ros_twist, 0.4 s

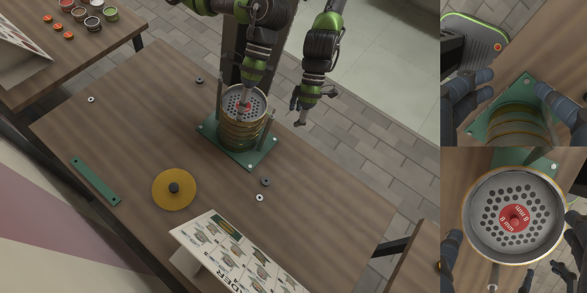R 295 76 227, -1 -3 -100, -100 -9 2, 117, tips 0 -69 148, 12 65 149, -12 66 149. L 221 239 126, 0 0 -100, 96 29 0, 44, tips 0 31 145, 12 -30 146, -12 -30 146. Base. Camera 788 147 851, -45 -12 -89, -35 93 6

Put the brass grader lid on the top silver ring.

right_twist: {linear: {x: 0.017, y: -0.014, z: 0.012}, angular: {x: 0.00, y: 0.02, z: -0.02}}
right_gripper: {position: 0.125}
right_thumb: {thumb_x: 0.000, thumb_y: 0.011, thumb_z: 0.000}
right_index: {index_x: 0.000, index_y: -0.008, index_z: 0.000}
right_middle: {middle_x: 0.000, middle_y: -0.014, middle_z: 0.000}
left_twist: {linear: {x: 0.013, y: -0.007, z: 0.022}, angular: {x: 0.00, y: -0.02, z: 0.02}}
left_gripper: {position: 0.044}
left_thumb: {thumb_x: 0.000, thumb_y: 0.000, thumb_z: 0.000}
left_index: {index_x: 0.000, index_y: 0.000, index_z: 0.000}
left_middle: {middle_x: 0.000, middle_y: 0.000, middle_z: 0.000}
cmd_vel: {linear: {x: 0.000, y: 0.000}, angular: {z: 0.000}}
